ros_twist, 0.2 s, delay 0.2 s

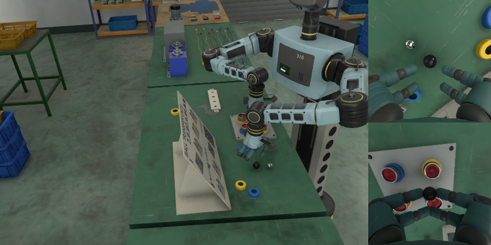R 309 -16 63, 1 -1 -100, 54 84 0, 16, tips 19 -16 108, 19 16 108, -19 6 107, -19 -5 107. L 462 167 37, 0 0 -100, 99 17 -1, 37, tips 19 27 111, 19 -27 111, -19 -27 111, -19 27 111. Base. Camera 1149 908 889, -38 -74 -56, -87 50 -6

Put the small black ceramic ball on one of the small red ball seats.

right_twist: {linear: {x: -0.002, y: 0.001, z: -0.023}, angular: {x: 0.00, y: 0.01, z: 0.08}}
right_gripper: {position: 0.001}
right_thumb: {thumb_x: 0.000, thumb_y: 0.000, thumb_z: 0.000}
right_index: {index_x: 0.000, index_y: 0.000, index_z: 0.000}
right_middle: {middle_x: 0.000, middle_y: 0.000, middle_z: 0.000}
right_ring: {ring_x: 0.000, ring_y: 0.000, ring_z: 0.000}
left_twist: {linear: {x: 0.000, y: 0.000, z: 0.000}, angular: {x: 0.00, y: 0.00, z: 0.00}}
left_gripper: {position: 0.038}
left_thumb: {thumb_x: 0.000, thumb_y: 0.000, thumb_z: 0.000}
left_index: {index_x: 0.000, index_y: 0.000, index_z: 0.000}
left_middle: {middle_x: 0.000, middle_y: 0.000, middle_z: 0.000}
left_ring: {ring_x: 0.000, ring_y: 0.000, ring_z: 0.000}
cmd_vel: {linear: {x: 0.000, y: 0.000}, angular: {z: 0.00}}
